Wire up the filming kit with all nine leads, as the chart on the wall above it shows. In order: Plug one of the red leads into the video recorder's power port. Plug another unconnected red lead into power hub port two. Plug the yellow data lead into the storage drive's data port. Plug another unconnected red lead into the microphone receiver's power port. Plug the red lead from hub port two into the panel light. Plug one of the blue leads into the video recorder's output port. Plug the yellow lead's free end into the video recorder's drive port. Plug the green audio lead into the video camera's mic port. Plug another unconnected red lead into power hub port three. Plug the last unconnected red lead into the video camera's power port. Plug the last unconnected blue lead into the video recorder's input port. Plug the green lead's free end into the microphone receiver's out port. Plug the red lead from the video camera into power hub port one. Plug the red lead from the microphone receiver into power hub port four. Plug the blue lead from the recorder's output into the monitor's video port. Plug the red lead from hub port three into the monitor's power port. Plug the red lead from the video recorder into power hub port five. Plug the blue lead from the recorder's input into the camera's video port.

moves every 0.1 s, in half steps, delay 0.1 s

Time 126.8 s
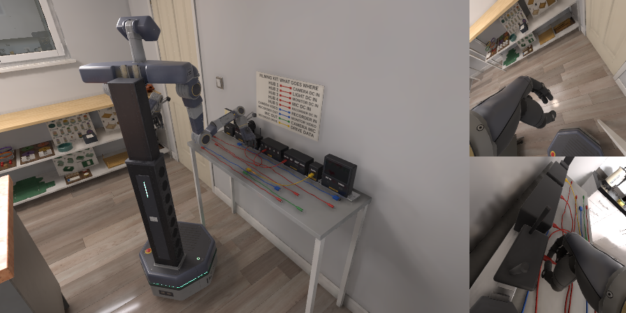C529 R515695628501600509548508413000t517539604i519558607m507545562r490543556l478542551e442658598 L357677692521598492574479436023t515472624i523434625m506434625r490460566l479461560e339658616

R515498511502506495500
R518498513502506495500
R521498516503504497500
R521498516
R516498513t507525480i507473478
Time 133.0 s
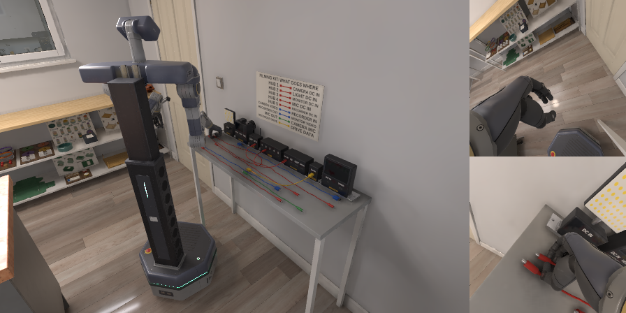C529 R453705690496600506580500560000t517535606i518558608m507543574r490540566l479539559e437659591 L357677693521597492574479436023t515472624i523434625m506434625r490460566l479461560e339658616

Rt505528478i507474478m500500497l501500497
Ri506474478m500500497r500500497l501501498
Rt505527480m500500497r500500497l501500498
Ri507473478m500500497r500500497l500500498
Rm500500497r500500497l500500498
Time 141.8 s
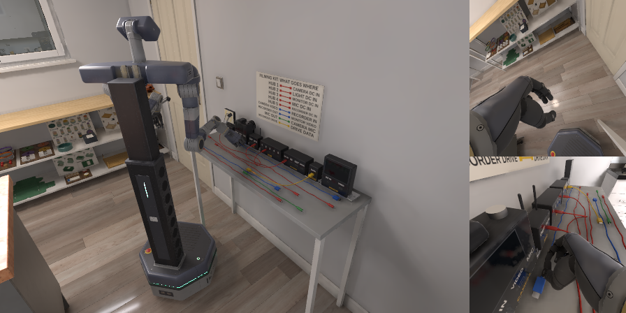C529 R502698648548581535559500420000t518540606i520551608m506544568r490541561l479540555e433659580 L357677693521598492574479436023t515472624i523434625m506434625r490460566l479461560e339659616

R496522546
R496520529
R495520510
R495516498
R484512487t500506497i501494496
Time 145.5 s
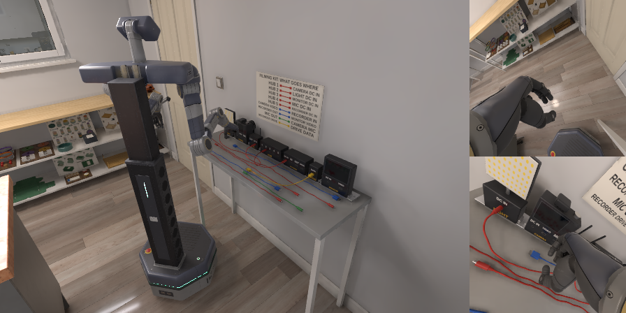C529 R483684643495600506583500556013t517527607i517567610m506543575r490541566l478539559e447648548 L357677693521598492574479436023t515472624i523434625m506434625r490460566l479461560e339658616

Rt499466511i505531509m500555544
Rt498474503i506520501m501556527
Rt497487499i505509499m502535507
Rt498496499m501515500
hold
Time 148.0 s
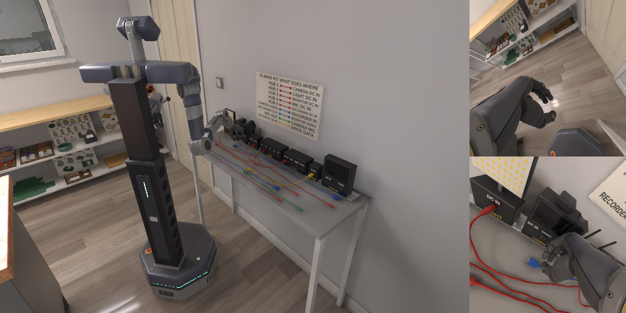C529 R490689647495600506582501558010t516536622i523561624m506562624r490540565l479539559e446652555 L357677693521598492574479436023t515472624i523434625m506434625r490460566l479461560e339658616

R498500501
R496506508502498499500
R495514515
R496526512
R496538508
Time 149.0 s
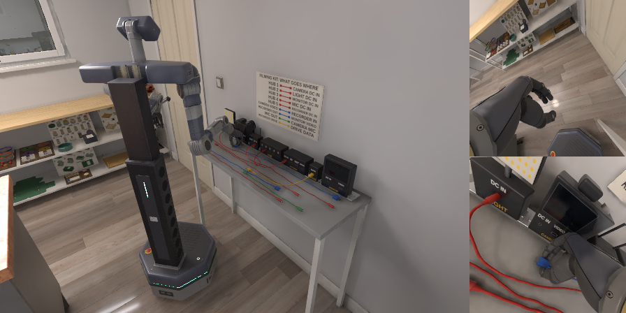C529 R490700650496600506581500559022t515528625i523565625m506565625r490540566l479539560e445652557 L357677693521598492574479436023t515472624i523434625m506434625r490460566l479461560e339658616

Rt500506500i500495500m500495500
Rt500507498i500497499m500498499
Rt502519493i499492497m500492496r500501498l500501498
Rt503530487i498487495m500487493r500500497l501500497
Rt504532486i497484494m499485493r500500497l501501497
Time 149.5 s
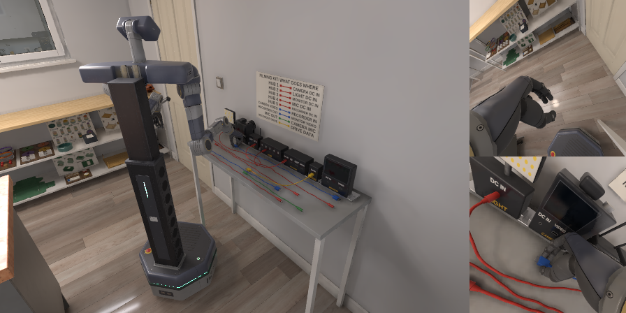C529 R490700650496600506581500558015t515532625i524562625m506563625r490540566l478539559e446652556 L357677693521598492574479436023t515472624i523434625m506434625r490460566l479461560e339659616

Rm499484493r500500497l501501497
Rr500500497
Rr500500497l500500498
Rr500500497l500500498
hold
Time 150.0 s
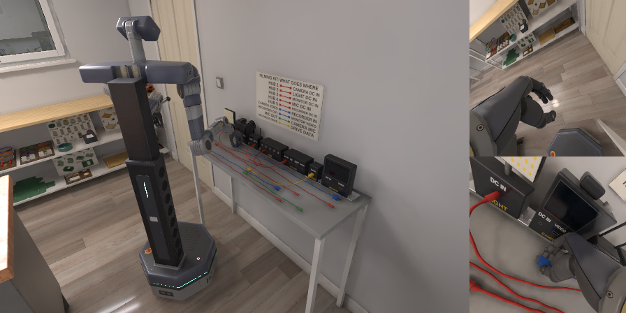C529 R490701650496600506581500558014t515533624i523562625m507562625r490540561l479540555e446652556 L357677693521598492574479436023t515472624i523434625m506434625r490460566l479461560e339659616

R499486498r500501497l500501498
R502470493
R512446474500504500500
R525428448502510499500r500501499l500501499
R540430419502522499500e498476454
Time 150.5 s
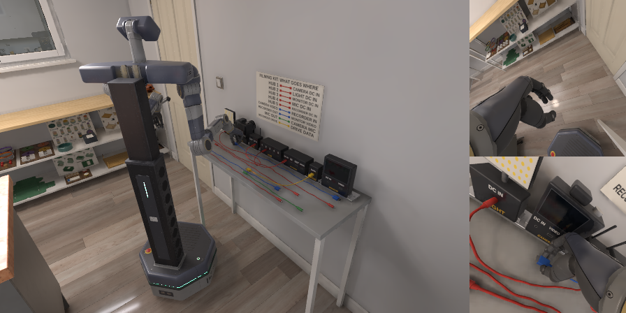C529 R491694648496600506582500557014t515533624i523562625m507562625r490541557l478541552e446652555 L357677693521598492574479436023t515472624i523434625m506434625r490460566l479461560e339659616

R551446397500536500500e488474451
R557468389500544500500r500501499
R558488386500548500500
R558498386500548500500
R556500387500548500500e467492485
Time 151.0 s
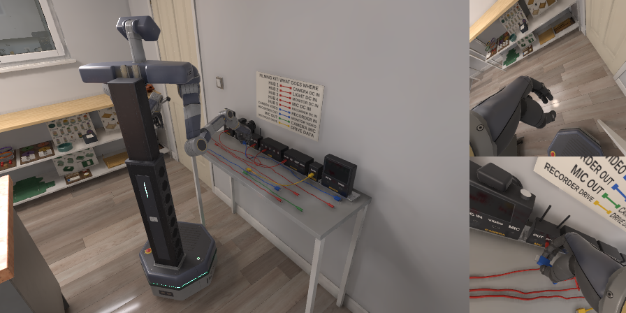C529 R505682622499600509596499527014t515533624i523562625m507562625r490542556l478542551e441645543 L357677692521598492574479436023t515472624i523434625m506434625r490460566l479461560e339658616

R556500387500550500500e473498495
R558498386499550498500e479504506
R559498388499550498500e487510516
R557500389499550498500e499514520
R557500389499548498500e510514520
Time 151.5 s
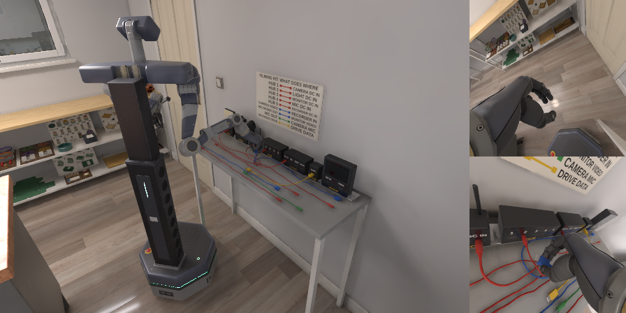C529 R522682591503600509598499480014t515533624i523562625m507562625r490542556l478542551e434645542 L357677693521598492574479436023t515472624i523434625m506434625r490460566l479461560e339658616

R557498389499548498500e523510517
R557498389499550498500e538504509
R557498389497550499500e549496499
R556498392497546499500e553486489
R551498402499542498500
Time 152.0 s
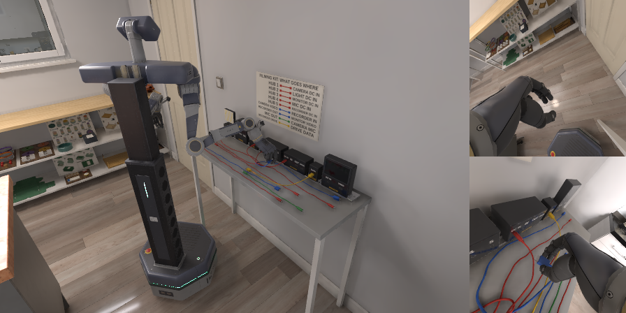C529 R538682560507600506578498438014t516533624i523562625m507562625r490542556l478542551e441647545 L357677693521597492574479436023t515472624i523434625m506434625r490460566l479461560e339659616

R537498427499532498500
R522496456499520498500
R507496480499510498500
R500498494
hold
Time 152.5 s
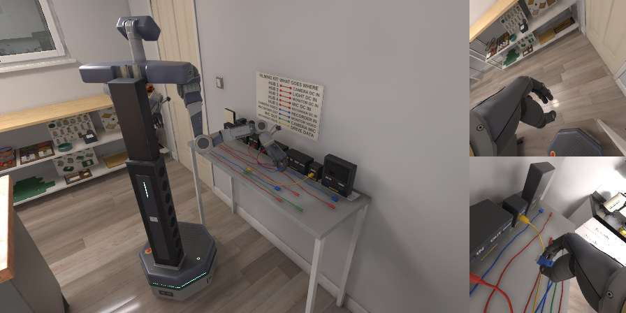C529 R548682544509600504559498420014t516533624i523562625m507562625r490542556l478542551e451643542 L357677692520598492574479436023t515472624i523434625m506434625r490460566l479461560e339658616

hold
Rt502531486
hold
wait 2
R506504504500502500500
R516510513499506498500
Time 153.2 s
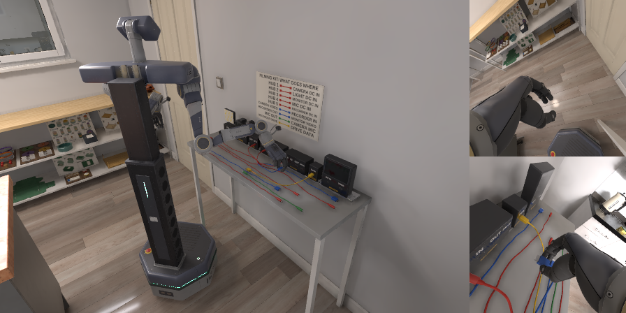C529 R548682544509600504559498420014t516533624i523562625m507562625r490542556l478542551e451643543 L357677692520598492574479436023t515472624i523434625m506434625r490460566l479461560e339658616

R533520524501510497500
R545528534503514497500
R553526540501512497500
R553518540501510497500
R548508536
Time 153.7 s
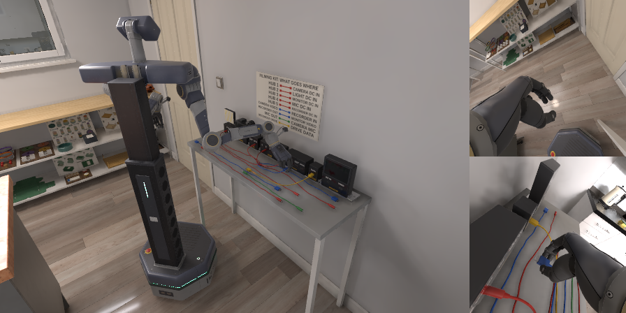C529 R558688551511599504552498414014t516533624i523562625m507562625r490542556l478542551e463641546 L357677692521598492574479436023t515472624i523434625m506434625r490460566l479461560e339658616

R538500528
R526496518
R512498510
R507498506
R502498506500498500500
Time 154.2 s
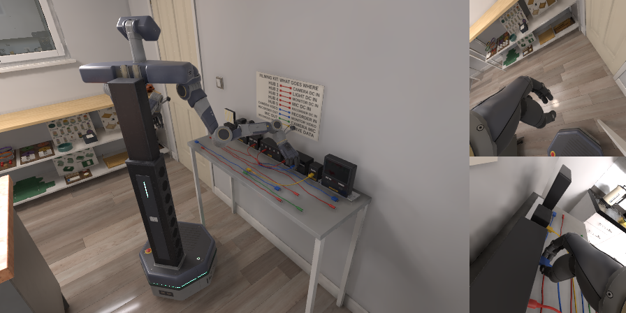C529 R568690558511599504549498413014t516533624i523562625m507562625r490542556l478542551e474637551 L357677693521598492574479436023t515472624i523434625m506434625r490460566l479461560e339658616

R501498508500496500500
R502498512501494497500t502530487i499484494
R507498512502494495500
R510498515505494492500
R513498517507496489500
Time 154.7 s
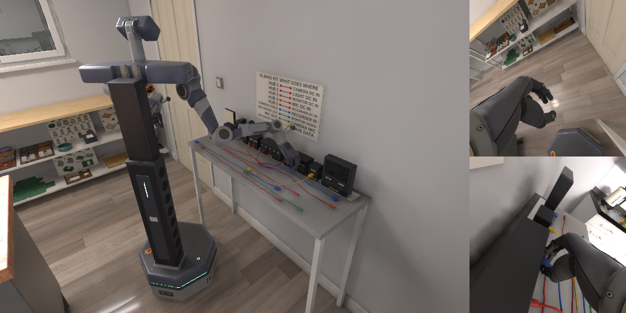C529 R568690559512599505551498414014t514533624i524562625m507562625r490542556l478542551e474637551 L357677692521598492574479436023t515472624i523434625m506434625r490460566l479461560e339658616

R513496518507496489500
R511498517
R511498517t510529487m498482491
hold
Rt513529487
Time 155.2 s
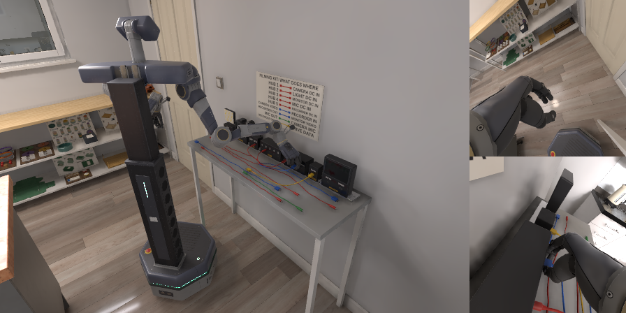C529 R570690560517598508552498414013t508534623i525561625m506563625r490542556l478542551e474638551 L357677692521598492573479436023t515472624i523434625m506434625r490460566l479461560e339658616

hold
hold
R505498513500492500500t514530487m500483492
R503498507498488505500
R498498501496488506500
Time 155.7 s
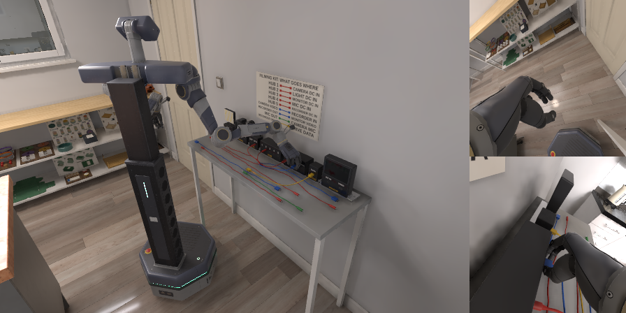C529 R570690560516598508553498415013t510534624i524562625m505563625r490542556l478542551e474638551 L357677692521598492574479436023t515472624i523434625m506434625r490460566l479461560e339658616

R497500497496488506500t510524492i497488496m501488495
Rt502509498i499496499m500496499
Rt498500499i500501500m500501500
Rt498499499i501502500m499503500
Rt499498500i500503500m500504500
